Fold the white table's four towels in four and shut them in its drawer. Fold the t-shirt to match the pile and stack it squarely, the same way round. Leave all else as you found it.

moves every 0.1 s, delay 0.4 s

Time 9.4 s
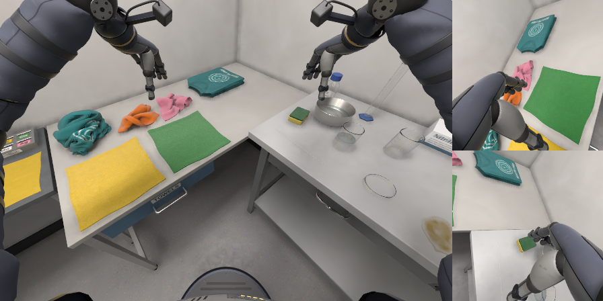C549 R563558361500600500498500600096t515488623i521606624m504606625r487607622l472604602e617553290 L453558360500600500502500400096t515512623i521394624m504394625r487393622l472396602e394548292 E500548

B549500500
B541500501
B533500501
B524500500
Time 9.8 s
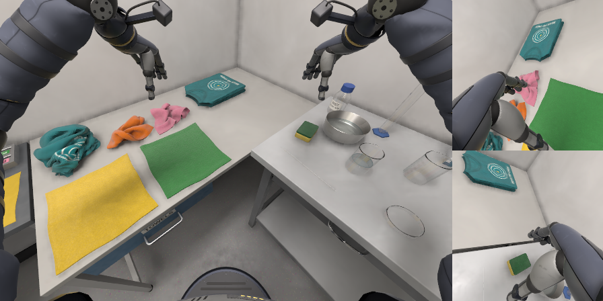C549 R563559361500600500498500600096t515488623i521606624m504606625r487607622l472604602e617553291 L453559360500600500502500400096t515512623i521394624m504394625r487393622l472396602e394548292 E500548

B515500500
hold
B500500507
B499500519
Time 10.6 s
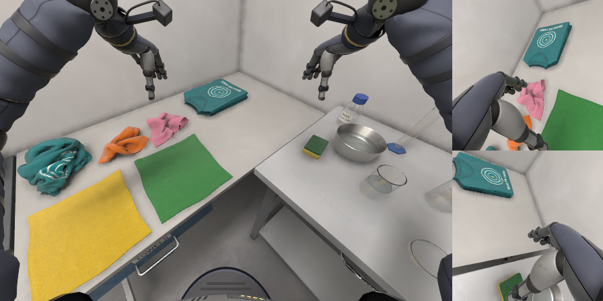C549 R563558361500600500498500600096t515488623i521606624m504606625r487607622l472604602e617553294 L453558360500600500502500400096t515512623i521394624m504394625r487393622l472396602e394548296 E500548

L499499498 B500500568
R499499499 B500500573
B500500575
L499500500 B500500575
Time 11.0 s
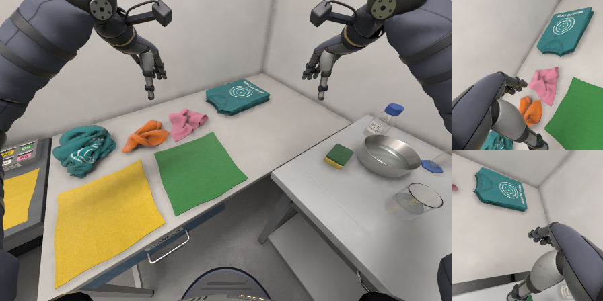C549 R563559361500600500498500600096t515488623i521606624m504606625r487607622l472604602e618553291 L452559360500600500502500400096t515512623i521394624m504394625r487393622l472396602e396548297 E500548

B500500574
B500500570
B500500564
B500500556
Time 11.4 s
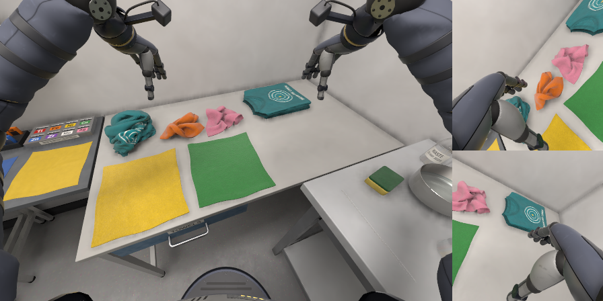C549 R562558362500600500498500600096t515488623i521606624m504606625r487607622l472604602e618553291 L452558360500600500502500400096t515512623i521394624m504394625r487393622l472396602e396548298 E500548

B500500547
L502500500 B500500535
R502500499 L502500500 B500500523
L502500500 B500500511
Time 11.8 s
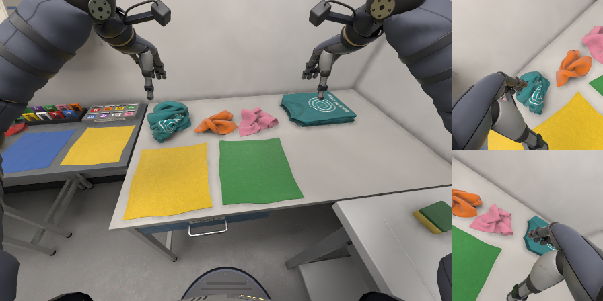C549 R562558362500600500498500600096t515488623i521606624m504606625r487607622l472604602e618553292 L452558360500600500502500400096t515512623i521394624m504394625r487393622l472396602e396548298 E500548

R503500499 L503500500
hold
hold
hold
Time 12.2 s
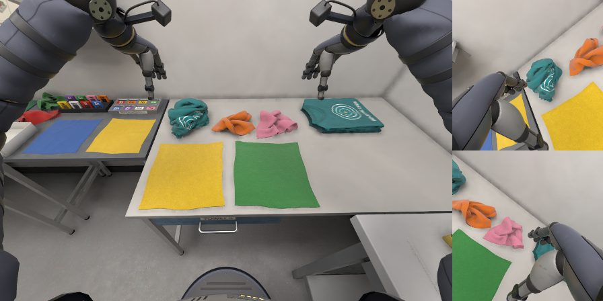C549 R563558362500600500498500600096t515488623i521606624m504606625r487607622l472604602e617553294 L452559360500600500502500400096t515512623i521394624m504394625r487393622l472396602e394548296 E500548

hold
E500503
E500516
E500530
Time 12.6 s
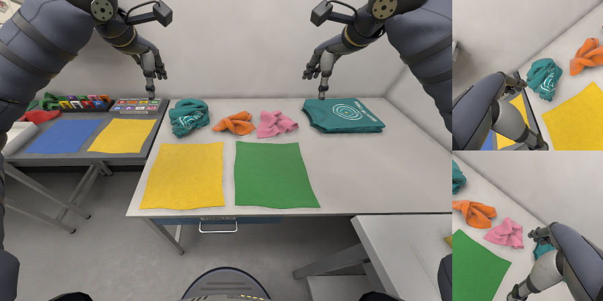C549 R563558361500600500498500600096t515488623i521606624m504606625r487607622l472604602e616553294 L453559360500600500502500400096t515512623i521394624m504394625r487393622l472396602e394548295 E500548

E500534
hold
hold
hold
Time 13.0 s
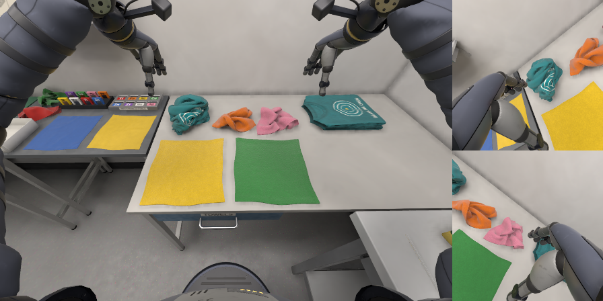C551 R563558362500600500498500600096t515488623i521606624m504606625r487607622l472604602e616553295 L453558360500600500502500400096t515512623i521394624m504394625r487393622l472396602e394548296 E500550

hold
hold
hold
hold
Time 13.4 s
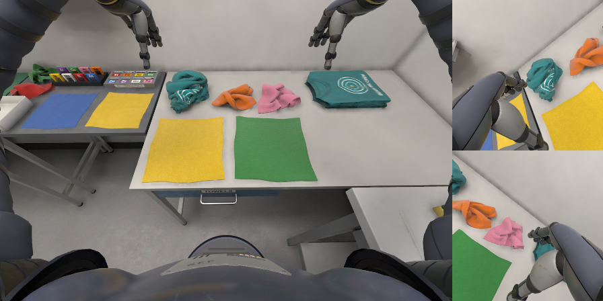C557 R563555363500600500498500600096t515488623i521606624m504606625r487607622l472604602e617550296 L453556361500600500502500400096t515512623i521394624m504394625r487393622l472396602e394546297 E500556

R500498500 L500498500
R500492500e500492500 L500493500e500493500
R500484500e500484500 L500484500e500484500
R500479499e500480500 L500479499e500479500
R500480499e500480500 L500480499e500480500
R500485499e501484499 L500485499e500484500
R500493500
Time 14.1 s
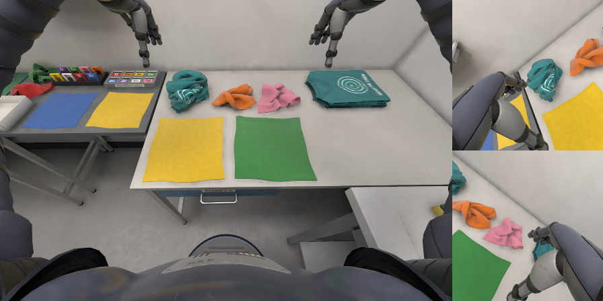C557 R563555363500600500498500600096t515488623i521606624m504606625r487607622l472604602e616551296 L453555361500600500502500400096t515512623i521394624m504394625r487393622l472396602e394546297 E500556

hold
L500500501
hold
hold
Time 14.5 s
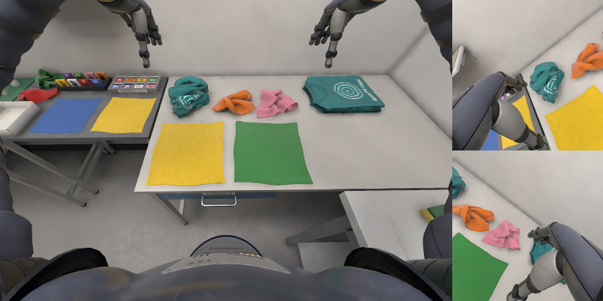C557 R563555363500600500498500600096t515488623i521606624m504606625r487607622l472604602e617550296 L453556361500600500502500400096t515512623i521394624m504394625r487393622l472396602e394546297 E500556

hold
R499501500500500501500
R495505500499500503500
R490510500497501505500
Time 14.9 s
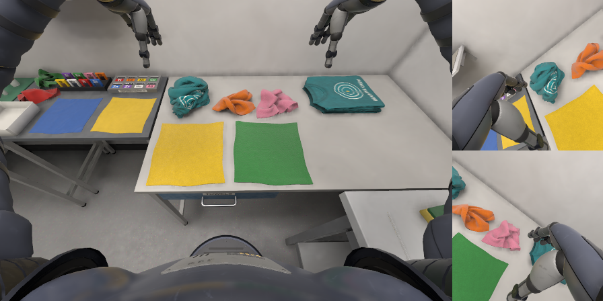C557 R563555363500600500498500600096t515488623i521606624m504606625r487607622l472604602e616550296 L453555361500600500502500400096t515512623i521394624m504394625r487393622l472396602e394545297 E500556

R485515500495501508500e499505502
R480519499493502511500e498505502
R476523497491503513500e498508502
R471527496488504516500e495511504
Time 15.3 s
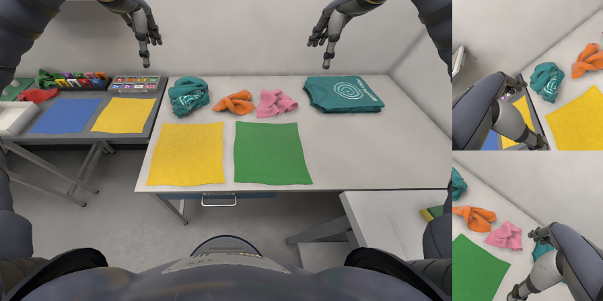C557 R561557363497600499498501600096t515488623i521606624m504606625r487607622l472604602e616551296 L453555361500600500502500400096t515512623i521394624m504394625r487393622l472396602e394545297 E500556

R467530495486505519500e495513504
R463532492483507521500e495516503
R461533489479510523500e495518503
R458531487476512524500e494518503
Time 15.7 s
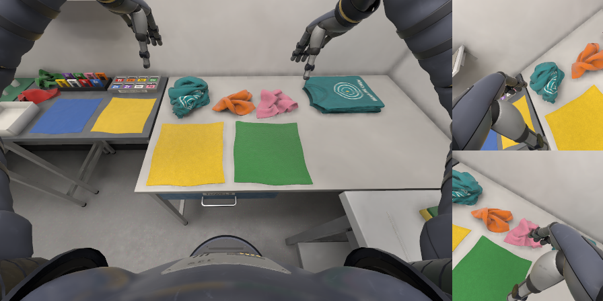C557 R551566361480597487501514599096t515488623i521606624m504606625r487607622l472604602e615554297 L453556362500600500502500400096t515512623i521394624m504394625r487393622l472396602e394545297 E500556

R457532485472514525500e493523502
R456531484468517525500e493523501
R457530483463520524500e493524500
R458528485458523524500e492526499
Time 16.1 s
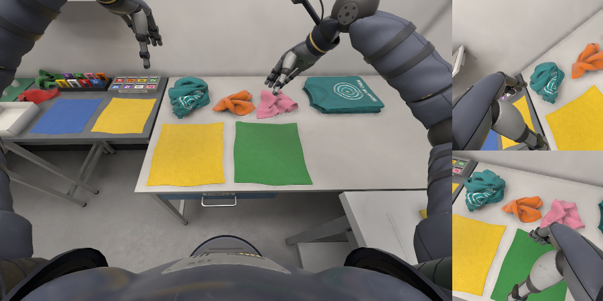C557 R531581355443574463504547588096t515488623i521606624m504606625r487607622l472604602e612562299 L453556361500600500502500400096t515512623i521394624m504394625r487393622l472396602e394545297 E500556

R460526487454524523500e492527497
R463523492451526521500e491527496
R465517500448528520500e490526496
R468506510448529521500e490520498
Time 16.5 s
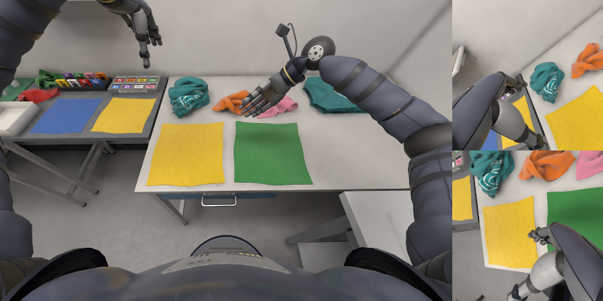C557 R513591349416531456501583555096t515488623i521606624m504606625r487607622l472604602e610570299 L453556361500600500502500400096t515512623i521394624m504394625r487393622l472396602e394545297 E500556

R472491523451531522500e490514500
R478474535457531522500e490506504
R485460542463529523500e491497508
R492454543466528524500
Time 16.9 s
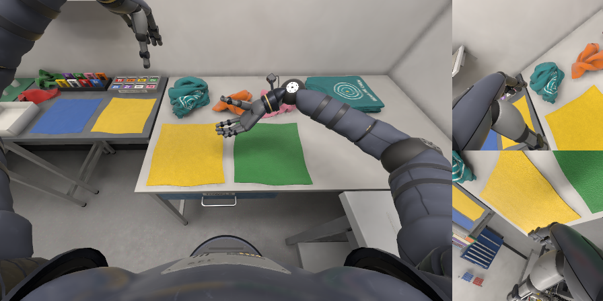C557 R496597348403479492480597486096t515488623i521606624m504606625r487607622l472604602e605582298 L453556361500600500502500400096t515512623i521394624m504394625r487393622l472396602e394545297 E500556

R498454542467526524500
R503458538467524525500
R506463535466522527500
R508470530466521528500
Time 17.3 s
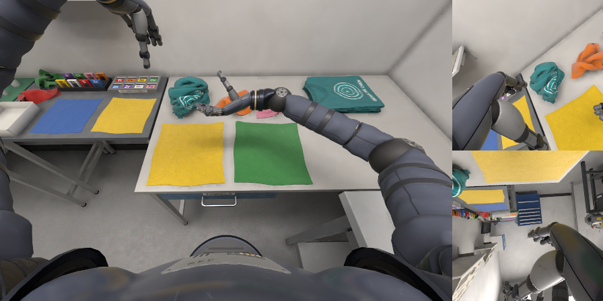C557 R488584366424463553437560451096t515488623i521606624m504606625r487607622l472604602e601585300 L453556361500600500502500400096t515512623i521394624m504394625r487393622l472396602e394546297 E500556

R510477525466520527500
R510483520467519527500e491489509
R510490516468518527500e491490508
R510496512469518526500e491492507
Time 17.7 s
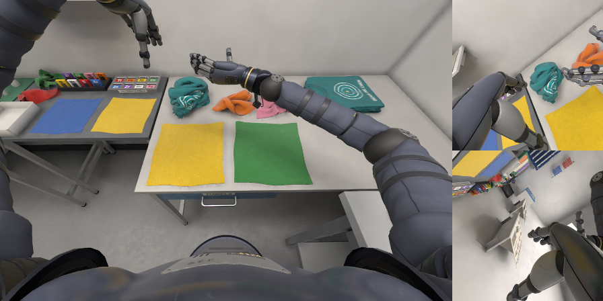C557 R490568384461481590408505462096t515488623i521606624m504606625r487607622l472604602e597581304 L453556361500600500502500400096t515512623i521394624m504394625r487393622l472396602e394546297 E500556

R512504510469518524500e491491507
R513514508469518523500e492493506
R514523506469519521500e492495505
R515531503469520519500e492497504
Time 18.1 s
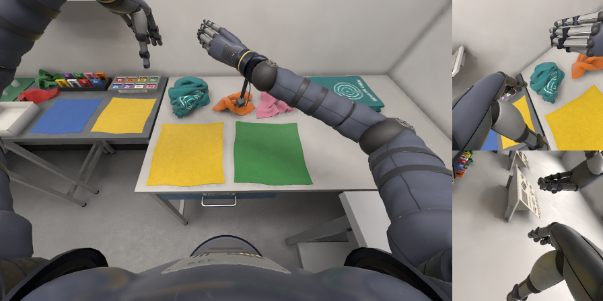C557 R495565393488521597410456499096t515488623i521606624m504606625r487607622l472604602e593577308 L453556361500600500502500400096t515512623i521394624m504394625r487393622l472396602e394546297 E500556

R515536499469521516500e491498504
R515539495470520514500e492500503
R514538491472519512500e493499503
R512536488474518509500e494500502
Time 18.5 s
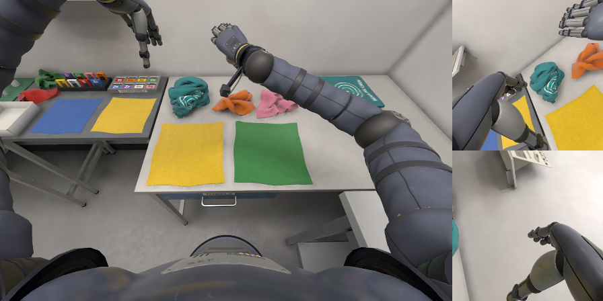C557 R503577395500567574439442553096t515488623i521606624m504606625r487607622l472604602e588574311 L453556361500600500502500400096t515512623i521394624m504394625r487393622l472396602e394545297 E500556

R510531486477517507500e493501502
R509527485479515505500e494500502
R507522485482513504500e495502501
R506517486485511503500e496501501
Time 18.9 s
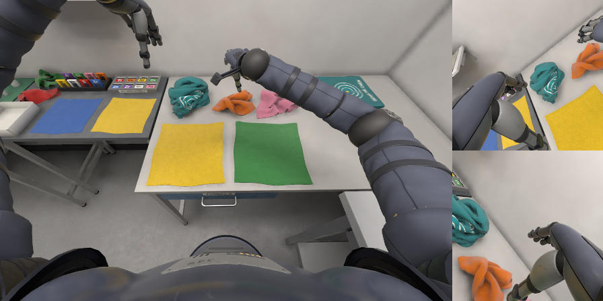C557 R509595391502593538469465588096t515488623i521606624m504606625r487607622l472604602e585574312 L453556361500600500502500400096t515512623i521394624m504394625r487393622l472396602e394546297 E500556

R504514488488509502500e497500501
R503510490491506501500e497500501
R502506493494504501500e498499501
R501503497497502500500e499500500
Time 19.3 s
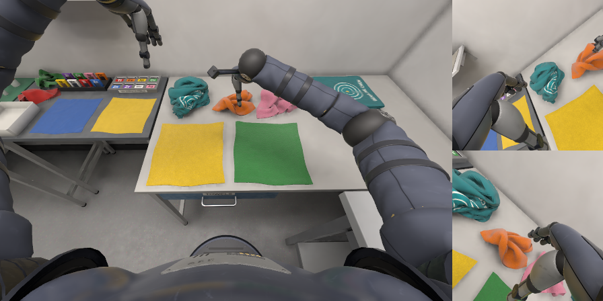C557 R512604384501599513488487599096t515488623i521606624m504606625r487607622l472604602e583574312 L453556361500600500502500400096t515512623i521394624m504394625r487393622l472396602e394546297 E500556

hold
R500500499
R500500499500500500500
R500500500
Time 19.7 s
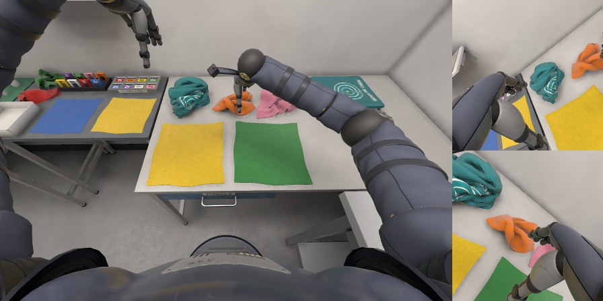C557 R513608380500600501497499600096t515488623i521606624m504606625r487607622l472604602e582575312 L453556361500600500502500400096t515512623i521394624m504394625r487393622l472396602e394545297 E500556

R499500500t500501500i500499500r500499500l500499501 L499502500t500499500i500501500r500502500l500501501
R494501501t500506502i500497501m500498500 L494510503t500494502i500503501m500502500
R488502502t500503501i500497501m500496500r500496500l500497501 L487519506t500497501i500503501m500504500r500504500l500503501
R482505503t500502501m500496500l500498501 L480528510t500498501l500502501
R479507504t500503500i500496500m500496500r500496500 L477535512t500497500i500504500m500504500r500504500
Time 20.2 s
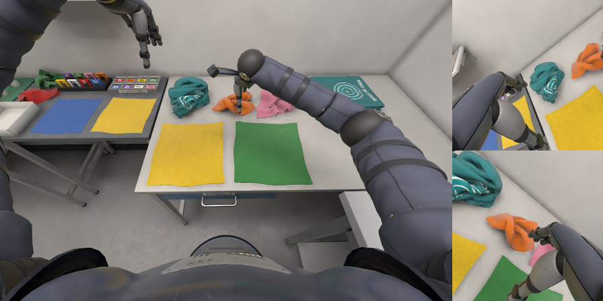C557 R513609380500600500497500600096t515488623i521606624m504606625r487607622l472604602e582575312 L453556362500600500502500400096t515512623i521394624m504394625r487393622l472396602e394546297 E500556

R479509503t500505501i500497501m500499500r500497500l500498501 L477539512t500494501i500503501m500501500r500503500l500502501
R481510503t500515503i500492502m500497501r500495500l500496502 L479539511t500484503i500508502m500503501r500505500l500504502
R483512503t500502500i500498500m500499500l500499501 L482539510t500498500i500502500m500501500r500504500l500501501
R484513503t500512501i500493501m500496500r500495500l500497502 L483539509t500488501i500507501m500504500r500504500l500503502
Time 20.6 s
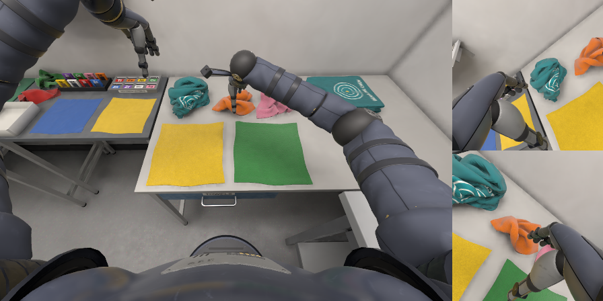C557 R507610380500600500497500600096t515492624i521602625m504603625r488603622l472602604e577575313 L446565365500600500502500400096t515508624i521398625m504397625r488397622l472398604e391550294 E500556

R485514502500501500500t500495498i500502498l501496502 L484540509t500505498i500498498r500504500l500504502e492514489
R486514502t500498499i500499499m500495500r500495500l501497501 L485540509t500502499i500501499m500505500r500505500l500503501e494512491
R488515502t500497499m500495500r500495500l500496502 L487540509t500503499m500505500r500505500l500503501e496512493
R491517502t500501499i500496500m500495500r500495500l500495502 L490540508t500499499i500504500m500505500r500505500
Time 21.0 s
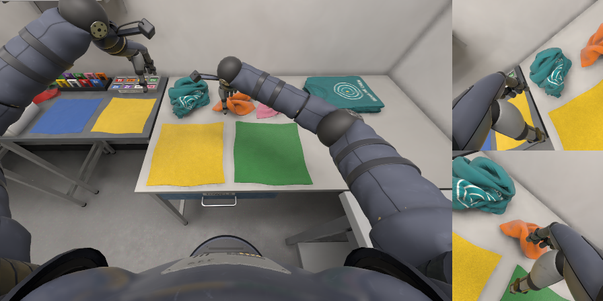C557 R499615382500600500497500600082t515501626i521596627m504600626r488598622l472600605e569577314 L438583369500600500502500400081t515498626i521404627m504400626r488403622l472400605e386558289 E500556

R493518501t500502500i500496500m500495500r500496500 L492540507t500498500i500504500m500505500r500504500l501505502
R494517500t500503500i500496500m500495500r500495500l500495501e493504499 L494541506t500497500i500504500m500505500r500505500l501507502
R496517500t500504500i500496500m500495500r500495500 L496541506t500496500i500504500m500505500r500504500
R498518500t500509500i500491500m500495500r500495500l500495500 L498541506t500492500i500509500m500505500r500505500l500507501
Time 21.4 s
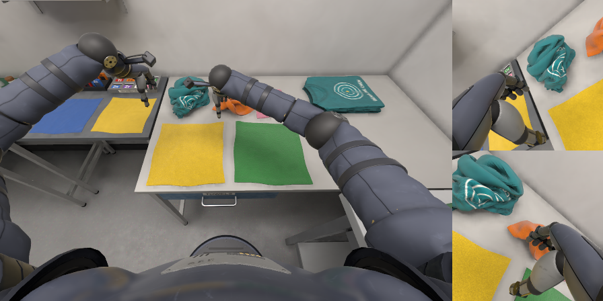C557 R493622383500600500498500600079t515500625i521595626m504594625r488592622l473593608e563579314 L431601373500600500502500400078t515499625i521405626m504406625r488408621l472405607e384564285 E500556

R500521500t500509500i500496500m500495500r500495500l500496500 L500541505t500492500i500504500m500505500r500505500
R500523500i500492500m500495500r500495500l500495500 L500542505t500493500i500507500m500505500r500505500l500506500
R500526500m500495500r500495500l500495500 L500543504t500497500m500505500r500505500l500504500
R500526500t500503500m500495500r500495500l500495500 L500541503t500497500i500504500m500505500r500505500l500505500
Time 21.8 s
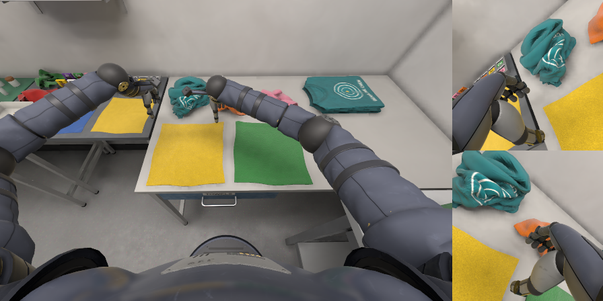C557 R491630383500600500498500600070t515504625i521589626m504588625r488586622l473588609e559581313 L429619376500600500502500400069t515495625i521411626m504412625r488414621l473412609e384571284 E500556

R501521500t500503500i500495500m500495500r500496500 L500532503t500497500i500505500m500505500r500504500e507510502
R500514500t500503500m500495500 L500521502501499500500t500497500i500505500m500505500
R500506499t500504500 L501510500t500496500
Rt500508499i500496499m500497499 Lt500492499i500504499m500503499
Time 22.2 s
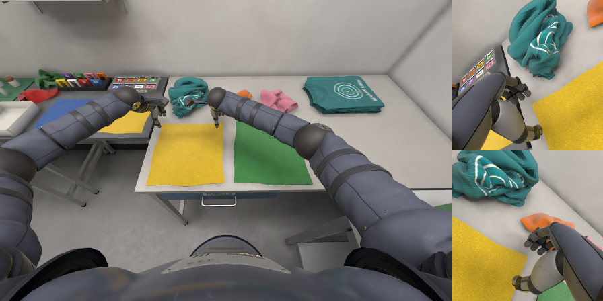C557 R491642383500600500498500600054t515512625i521580626m504582625r488579622l473580609e557587311 L429640378500600499502499400054t515488625i521419626m504419625r488421621l473419609e388580285 E500556

Rt501517497i500491499m500495499 L500499500t501483497i500509499m500505499
Rt499500500i500501500m500499500 Lt499500500i500499500m500501500
Rt500495501i500503501 Li500497501m500499501
Lt499509501
